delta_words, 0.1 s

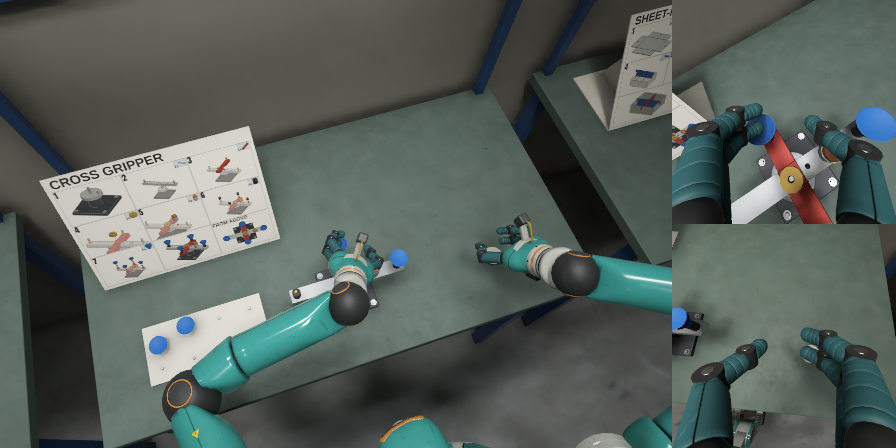R 332 938 387, -26 78 56, 91 0 42, 36, tips 0 -27 146, 12 26 146, -12 26 147. L 45 967 390, 7 68 73, 95 18 -27, 46, tips 0 32 145, 12 -31 147, -12 -31 147. Base. Camera 1108, 1 91 41, 100 -1 0

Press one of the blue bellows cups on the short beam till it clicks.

R right 0 open 1t500500500i500500500m500500500 L right 1 down 8 open 1t500500500i500500500m500500500 B500500500
